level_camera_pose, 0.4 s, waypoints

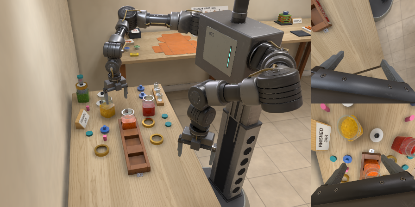R -205 812 1218, 0 100 -1, 84 0 54, 102. L 161 740 716, 0 100 0, 93 0 -36, 110. Base. Camera 1832, 1 57 82, 100 -1 0
R449703555500600499584500554102 L540685429500600500593500464110 B500500500

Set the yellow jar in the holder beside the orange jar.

R431705572500600500561500579102
